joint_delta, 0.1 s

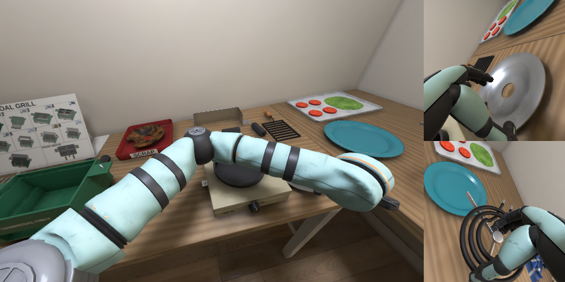R joints 132 77 -115 83 -105 74 -153, 626 -356 206, -7 2 -100, 95 -30 -7, 59, tips 11 -3 104, 19 69 105, 5 69 105. L joints 98 19 -72 94 83 -125 141, 532 -85 66, 17 2 -98, -98 -12 -18, 81, tips 15 -2 92, 19 -93 103, 2 -100 102. Torso joints 175. Base. Head 26 28. Camera 190 38 441, 67 39 -63, 43 -90 -10

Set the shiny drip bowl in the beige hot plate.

R501500500500499500500485t500512501i500496500m500493498 L493498499495491510493499t500500500i500500500m501500500 B500500500
